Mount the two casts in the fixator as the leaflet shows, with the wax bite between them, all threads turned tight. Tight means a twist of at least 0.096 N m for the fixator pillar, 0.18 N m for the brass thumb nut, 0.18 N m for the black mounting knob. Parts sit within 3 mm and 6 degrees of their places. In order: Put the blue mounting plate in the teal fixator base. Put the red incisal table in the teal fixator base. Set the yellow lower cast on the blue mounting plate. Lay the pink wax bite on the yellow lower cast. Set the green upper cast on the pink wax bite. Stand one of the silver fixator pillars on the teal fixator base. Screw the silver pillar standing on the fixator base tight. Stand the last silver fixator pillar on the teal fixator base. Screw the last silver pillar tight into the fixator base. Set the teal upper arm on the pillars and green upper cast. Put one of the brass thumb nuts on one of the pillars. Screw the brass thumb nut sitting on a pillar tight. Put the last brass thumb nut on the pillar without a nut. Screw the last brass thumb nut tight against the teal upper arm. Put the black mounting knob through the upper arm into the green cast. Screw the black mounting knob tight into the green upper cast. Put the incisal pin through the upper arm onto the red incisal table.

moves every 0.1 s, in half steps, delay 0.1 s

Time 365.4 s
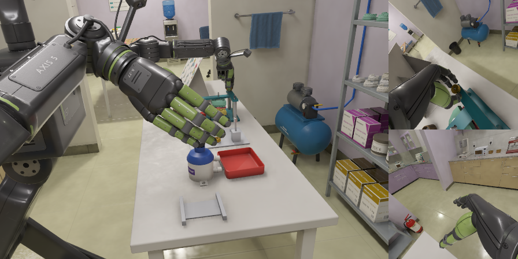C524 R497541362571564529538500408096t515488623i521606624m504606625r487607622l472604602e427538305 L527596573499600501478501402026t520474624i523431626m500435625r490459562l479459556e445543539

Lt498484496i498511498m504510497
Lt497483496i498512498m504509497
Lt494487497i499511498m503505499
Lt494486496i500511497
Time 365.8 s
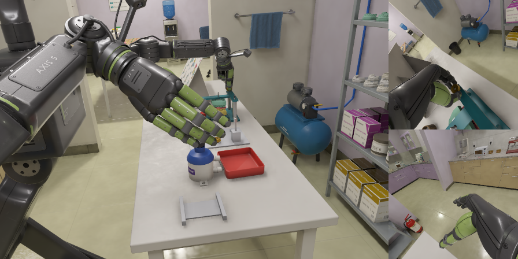C524 R497541362571564529538500408096t515488623i521606624m504606625r487607622l472604602e427538305 L527596573499600501478501402017t520469624i520435626m503440625r490459562l479459556e445543539

Li502511497m503504498
Lt494485495i502512497m503504497
Lt495484495i502512497m504505497
Lt495483495i501513497m504505497
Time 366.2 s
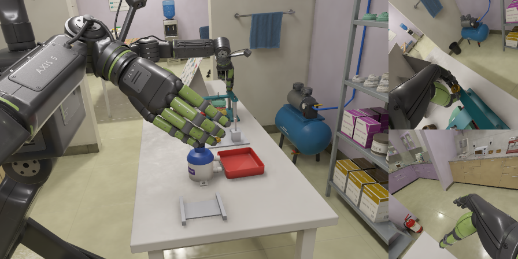C524 R497541362571564529538500408096t515488623i521606624m504606625r487607622l472604602e427538305 L527596573499600501478501402018t516470624i524437626m506437625r490459562l479459556e445543539

Li500513497m503506497
Lt498482495
Li498511497m500507497
Lt498501500i503500500m501498500
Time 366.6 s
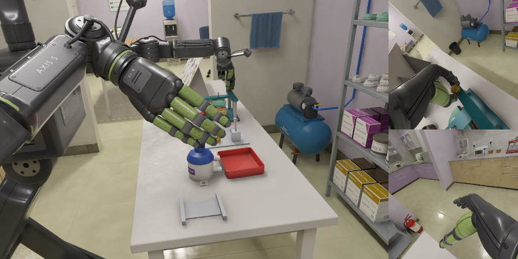C524 R497541362571564529538500408096t515488623i521606624m504606625r487607622l472604602e427538305 L528596573500600501478501402016t509469624i528441626m511434625r490459562l479459556e445543539

Lt498504500i505498500m501496499
Lt500505500i503497500m499496499
Lt505504500i499494500m495499500
Lt511503500i493492500m490502500
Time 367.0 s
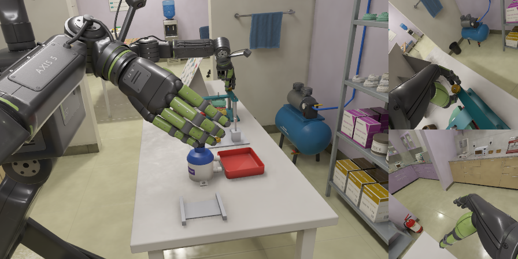C524 R496541362571564529538500408096t515488623i521606624m504606625r487607622l472604602e427538305 L527596573499600501478501402023t507473624i532440626m511430624r490459562l479459556e445543539

Lt513501500i490492500m489506500
Lt510498500i492496500m492506500
Lt504493499i495503499m498507499
Lt499486497i497509498m503509498
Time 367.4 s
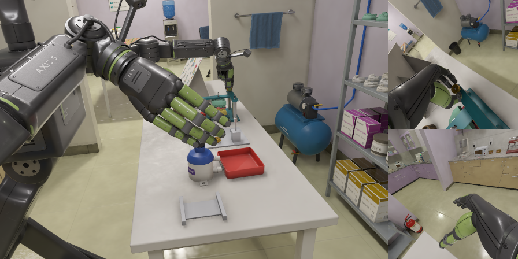C524 R497541362571564529538500408096t515488623i521606624m504606625r487607622l472604602e427538305 L527596573499600501478501402024t521473624i522431626m499436625r490459562l479459556e445543539

Lt497483496i498512498m504510497
Lt494487497i499511498m503505499
Lt494487497i500511498m503504499
Lt494486496i501511497
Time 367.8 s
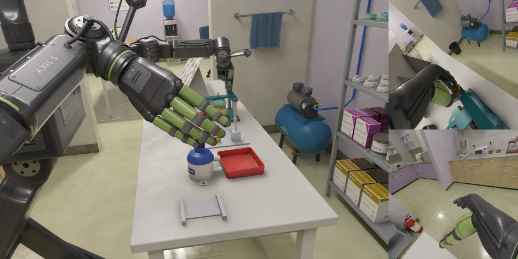C524 R497541362571564529538500408096t515488623i521606624m504606625r487607622l472604602e427538305 L527596573499600501478501402017t519469624i520435626m503440625r490459562l479459556e445543539

Li502511497m503504497
Lt495484495i502512497m504504497
Li502512497m504505497
Lt496483495i501513497m504506497
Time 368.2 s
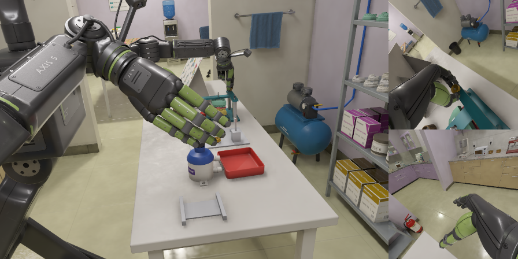C524 R497541362571564529538500408096t515488623i521606624m504606625r487607622l472604602e427538305 L527596573499600501478501402018t514470624i525438626m507436625r490459562l479459556e445543539

Lt498482495
Li498511497m501507497
Lt504486497i498507499m499506498
Lt502495499i501502500m500501499
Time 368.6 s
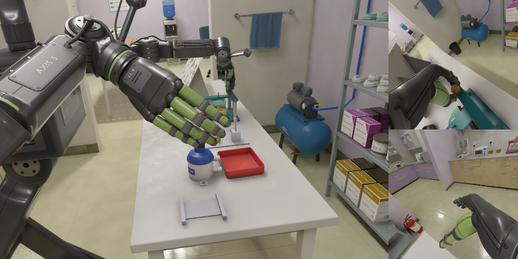C524 R497541362571564529538500408096t515488623i521606624m504606625r487607622l472604602e427538305 L528596573499600501478501402015t508469624i529442626m512435625r490459562l479459556e445543539

Lt499503500i504498500m500496500
Lt498504500m500496500
Lt500504500i501496500m498497500
Lt504504500i498495500m495500500
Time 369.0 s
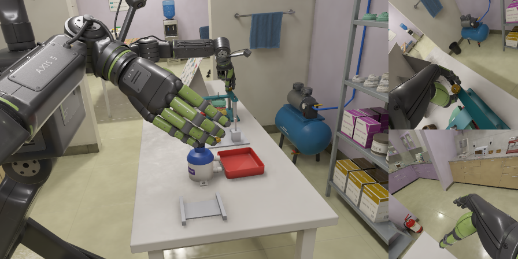C524 R497541362571564529538500408096t515488623i521606624m504606625r487607622l472604602e427538305 L527596573499600501478501402021t507472624i532440626m512431625r490459562l479459556e445543539

Lt507502500i496494500m493501500
Lt501500500i500499500m500501500
Lt499500500i498499500m502500500r500500501
Lt502502500i495496499m500499500r500500502l500500502
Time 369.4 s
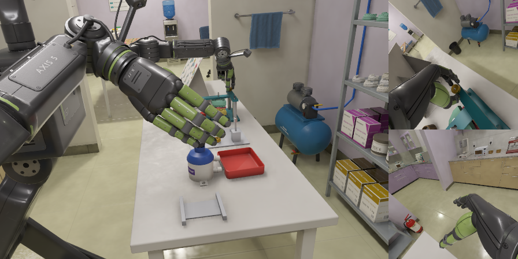C524 R497541362571564529538500408096t515488623i521606624m504606625r487607622l472604602e427538305 L527596573499600501478501402026t512474624i530435626m508431625r490459562l479459556e445543539

Lt504502500
Lm498500500r500500502
Lt501495500i498505500m499505500r500501503l501502502
Li499504500
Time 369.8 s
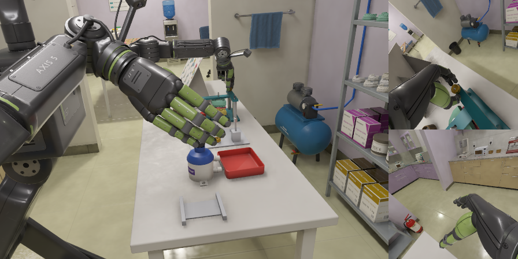C524 R497541362571564529538500408096t515488623i521606624m504606625r487607622l472604602e427538305 L527596573499600501478501402030t515476624i525431625m507431625r490459564l478459558e445543539

L497500500i499504500m500505500
Lt500496500i500505500m500505500
Lt500501500i500499500m500505500
Lt501497499i500501499m500501499
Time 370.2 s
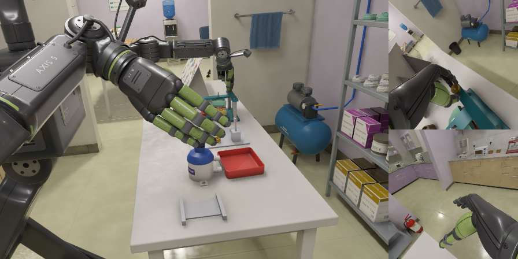C524 R497541362571564529538500408096t515488623i521606624m504606625r487607622l472604602e427538305 L527596573499600501478501402020t515471625i524436626m506436626r490460566l479461560e445543539

L499498498t501491498i499503499m500503498r500499498l500500498
Lt501487497i499505499m500504498r500500497
Lt501491497i499504499m500504498r500500497l501500497
Lt501488497i499506498m500506498r500500501l500500501
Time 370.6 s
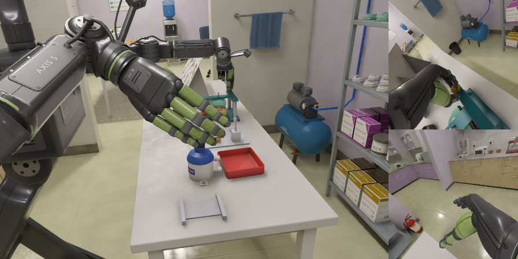C524 R497541362571564529538500408096t515488623i521606624m504606625r487607622l472604602e427538305 L527596573499600501478501402019t515470624i524436625m507436625r490460564l479461558e445543539

Lt500501500i501498500m498498500r500500504l500500503
Lt500505500i502495500m497496500l500500504
Lt502505500i501495500m496497500r500500504l500500503
Lt504503500i498496500m496500500l500500502
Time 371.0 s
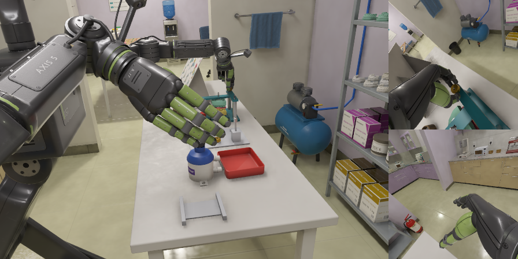C524 R497541362571564529538500408096t515488623i521606624m504606625r487607622l472604602e427538305 L528596573499600501478501402025t515473624i525433625m504434625r490460567l479461561e445543539

Lt506501500i495497500m496503500r500499502l500500502
Lt506500500i495498500m496503500r500499502
Lt503495500i497502500m499504500
Lt499488498i498508499m502507499l500500501
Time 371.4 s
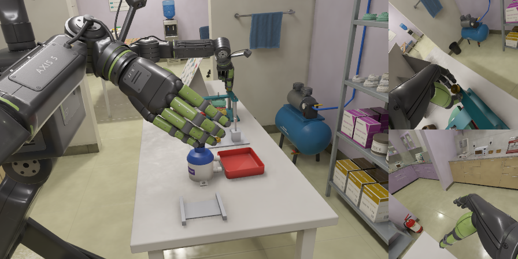C524 R497541362571564529538500408096t515488623i521606624m504606625r487607622l472604602e427538305 L528596573499600501478501402027t522475624i520430625m499436625r490459570l479461563e445543539

Lt497483496i499512498m504509497r500500501
Lt494486497i500511498m504507498
Lm503505498
Lt494487496i501510498m503505498r500500501l500499501
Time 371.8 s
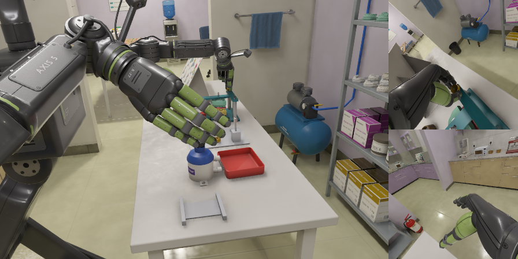C524 R497541362571564529538500408096t515488623i521606624m504606625r487607622l472604602e427538305 L528596573499600501478501402017t520469624i519435625m502439625r490459571l478461564e445543539

Lt495486495i502510497m503505497
Lt495485495i503510497m504505497
Lt495484495i503511497m504505497
Lt496483495m504506497
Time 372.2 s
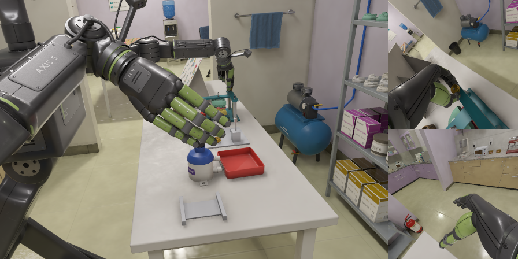C524 R497541362571564529538500408096t515488623i521606624m504606625r487607622l472604602e427538305 L528596573499600501478501402018t515470624i523437625m507436625r490459572l478460565e445543539

Li501511497m503506497
Lt499482496i500510498
Lt498500501i503501501m501499500
Lt498503501i503498501m501497500
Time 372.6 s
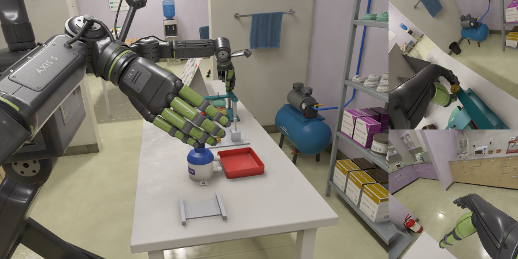C524 R497541361571564529538500408096t515488623i521606624m504606625r487607622l472604602e427538305 L528596573499600501478501402016t508468624i528441625m512434625r490459572l478460565e445543539

Lt498505500i504496500m500496500
Lt500504500i502496500m498497500
Lt506504500i497494500m493500500
Lt511502500i491493500m490504500
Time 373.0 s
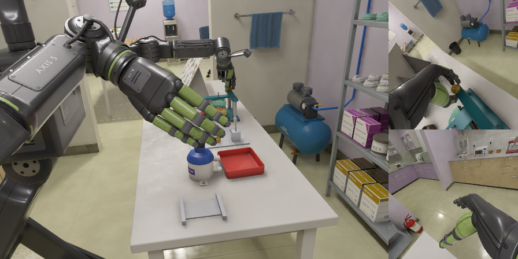C524 R497541362571564529538500408096t515488623i521606624m504606625r487607622l472604602e427538305 L527596573499600501478501402025t507473625i532437625m511430626r490459572l478460565e445543539

Lt513501500i489494500m489506500
Lt509498499i492498499m493506499
Lt504492498i496504499m499507499
Lt499485497i498510499m503509498
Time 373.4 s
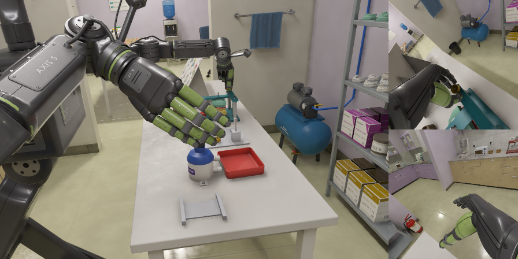C524 R497541362571564529538500408096t515488623i521606624m504606625r487607622l472604602e427538305 L527596573499600501478501402025t521473624i520431625m499436625r490459572l478460565e445543539

Lt498483496i499511498m504510497
Lt495487497i500510498m503505499
Lt495487496m503505498
Lt494486496i502510498m503504498
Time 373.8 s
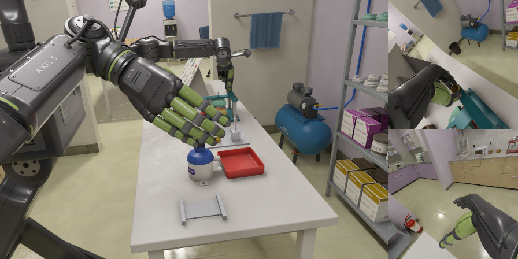C524 R497541362571564529538500408096t515488623i521606624m504606625r487607622l472604602e427538305 L528596573499600501478501402017t520469624i519435625m503439625r490459572l478460565e445543539

Li503510497m504504497
Lt494485495i503511497m504504497
Lt495484495i502511497m504505497
Lt496483495i501511497m504506497
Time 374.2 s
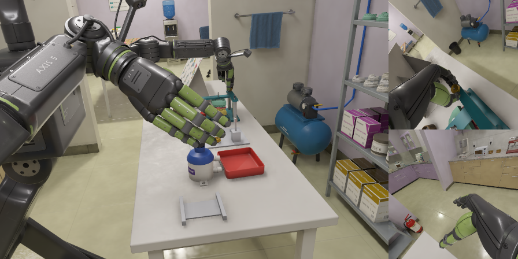C524 R497541362571564529538500408096t515488623i521606624m504606625r487607622l472604602e427538305 L527596573499600501478501402018t514470624i524437625m508436625r490459572l478460565e445543539

Lt498482495i500511497m502506497
Li499511498m500506498
Lt498501500i503500501m501498500
Lt498504500i505497500m501496499
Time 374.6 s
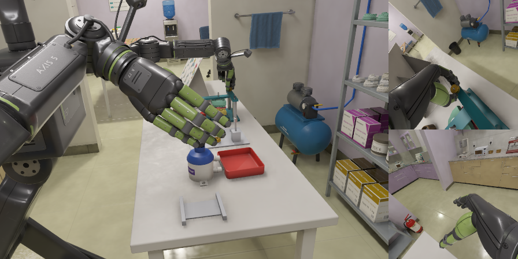C524 R497541361571564529538500408096t515488623i521606624m504606625r487607622l472604602e427538305 L528596573499600501478501402016t508468624i528441625m512433626r490459572l478460565e445543539

Lt499505500i504496500m500496499
Lt503504500i499494500m495499500
Lt509503500i493493500m490502500
Lt513501500i489493500m488506500
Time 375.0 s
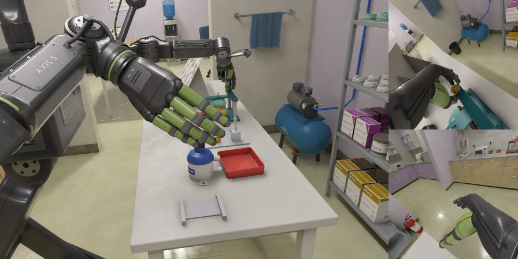C524 R497541362571564529538500408096t515488623i521606624m504606625r487607622l472604602e427538305 L527596573499600501478501402026t509474624i531436625m510430625r490459572l478460565e445543539

Lt511499500i490496500m491507500
Lt506495500i494501500m497507500
Lt500487498i497508499m502508499
Lt498483496i499512498m505509497
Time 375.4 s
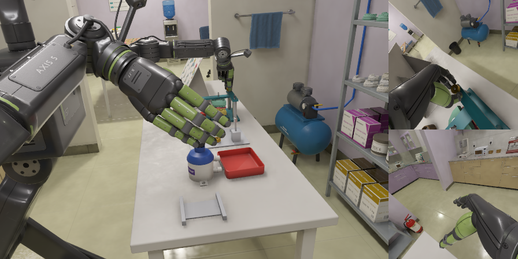C524 R497541362571564529538500408096t515488623i521606624m504606625r487607622l472604602e427538305 L527596573499600501478501402021t521471624i519432625m499438625r490459572l478460565e445543539

Lt494486496i500511497m504506498
Lm503505498
Li502510497m502504498
L497498500t495486496i502510498m503504498
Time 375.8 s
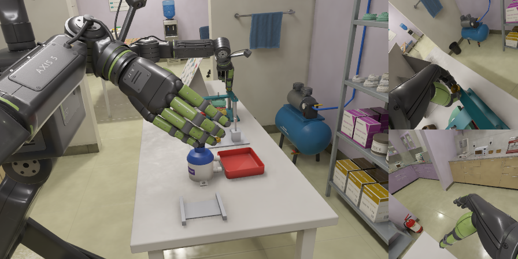C524 R497541362571564529538500408096t515488623i521606624m504606625r487607622l472604602e427538305 L528596573499600501478501402017t519469624i519435625m503439625r490459572l478460565e445543539

Lt495485495i503510497m504504497
Lt495484495i502511497m504505497
Lt496483495i502511497m504505497
Li501511498
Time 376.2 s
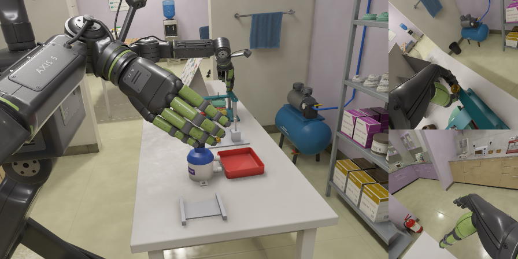C524 R497541362571564529538500408096t515488623i521606624m504606625r487607622l472604602e427538305 L528596573499600501478501402018t513469624i525438625m509435625r490459572l478460565e445543539

Lt499482496i500511498
Lt498500500i502501500m501499500
Lt498503500i504497500m501496500
Lt498504500i504496500m501495500
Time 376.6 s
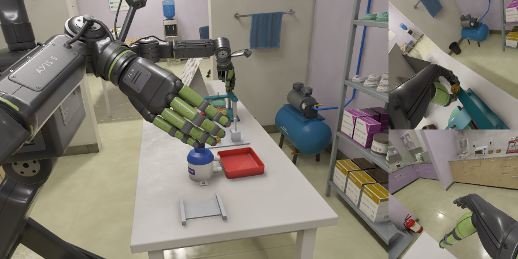C524 R497541361571564529538500408096t515488623i521606624m504606625r487607622l472604602e427538305 L528596573499600501478501402018t508470624i529441625m512433625r490459572l478460565e445543539

Lt501504500i501495500m498497500
Lt507504500i496494500m493501500
Lt512503500i491493500m489505500
Lt513501500i489494500m489507500
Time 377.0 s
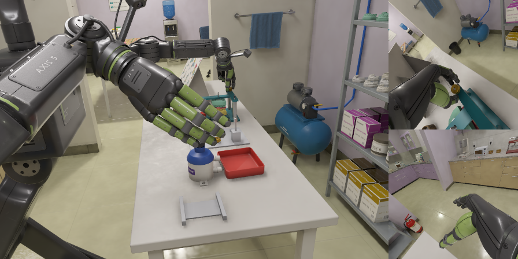C524 R497541362571564529538500408096t515488623i521606624m504606625r487607622l472604602e427538305 L527596573499600501478501402027t511474624i529434625m508431625r490459572l478460565e445543539

Lt508497500i492499500m494506500
Lt502490498i496506499m500507498
Lt498483496i498511498m504509497
Lt498483496i499511498m504509497
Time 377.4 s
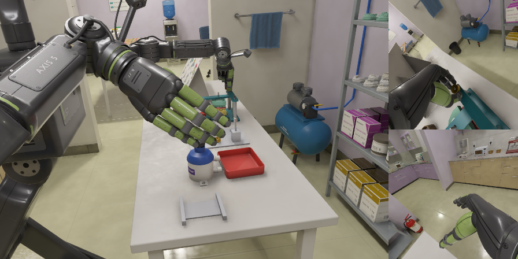C524 R497541362571564529538500408096t515488623i521606624m504606625r487607622l472604602e427538305 L527596573499600501478501402019t521470624i519434625m501439624r490459572l478460565e445543539

Lt495487497i500510498m503505499
Lt494486496i502510497
Lm503504498
Lt494485495i503511497m503504497
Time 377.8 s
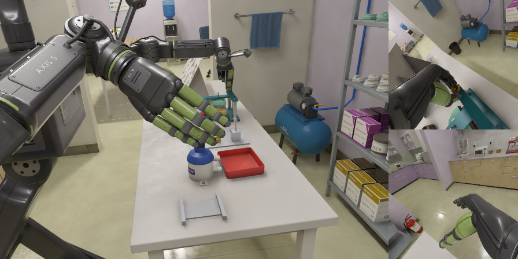C524 R497541362571564529538500408096t515488623i521606624m504606625r487607622l472604602e427538305 L527596573499600501478501402018t519470624i520435625m504439625r490459572l478460565e445543539

Lt495484495i503511498m504504497
Lt495483495i503512498m504505497
Lt497483495m504506497
Lt499482495i500511497
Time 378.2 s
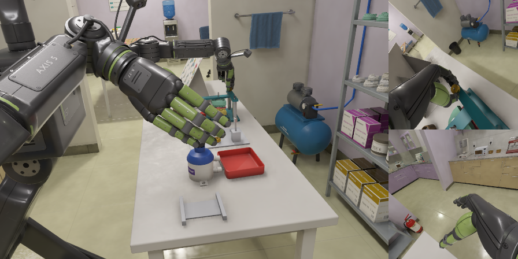C524 R497541362571564529538500408096t515488623i521606624m504606625r487607622l472604602e427538305 L528596573499600501478501402018t511469624i526439625m510435625r490459572l478460565e445543539

Lm500507498
Lt498502500i503499500m501498500
Lt498505501i505496501m500495500
Lt500505500i503495500m499496499
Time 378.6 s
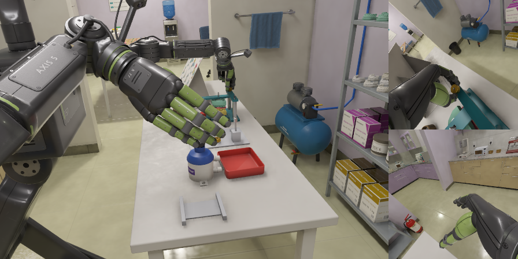C524 R497541361571564529538500408096t515488623i521606624m504606625r487607622l472604602e427538305 L528596573499600501478501402018t507470624i530441625m513433625r490459572l478460565e445543539

Lt505504500i498494500m494499500
Lt511503500i492493500m490503500
Lt513501500i489493500m489506500
Lt510499500i491497500m493506500
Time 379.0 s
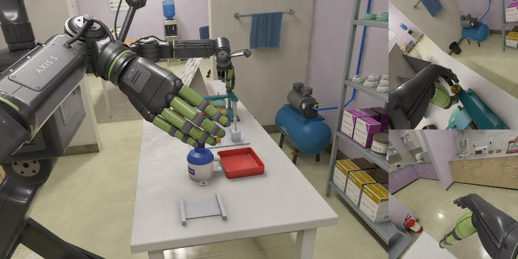C524 R497541362571564529538500408096t515488623i521606624m504606625r487607622l472604602e427538305 L527596573499600501478501402027t514474624i526432625m504432625r490459572l478460565e445543539

Lt504493499i495503499m498507499
Lt500486497i498509498m503509498
Lt498482496i499512498m504510498
Lt495487497i500510498m503505499
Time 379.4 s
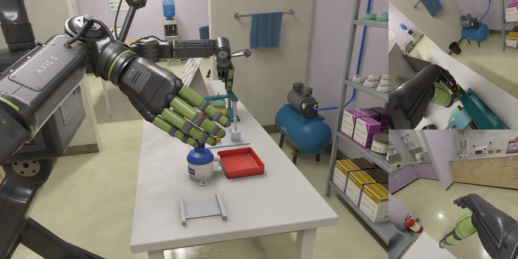C524 R497541362571564529538500408096t515488623i521606624m504606625r487607622l472604602e427538305 L527596573499600501478501402017t521469624i519434624m501440625r490459572l478460565e445543539

Lt494487496m502504498
Lt494486496i502510498m503504498
Li503510498m503504498
Lt495485495i503511497m504504497
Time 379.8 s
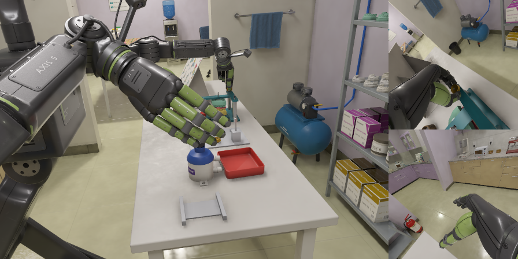C524 R497541362571564529538500408096t515488623i521606624m504606625r487607622l472604602e427538305 L528596573499600501478501402018t518469624i521436625m504438625r490459572l478460565e445543539

Lt495484495i502511497m504505497
Lt496483495i501511497m504505497
Lt497482495i500511497
Li499511498m501506498
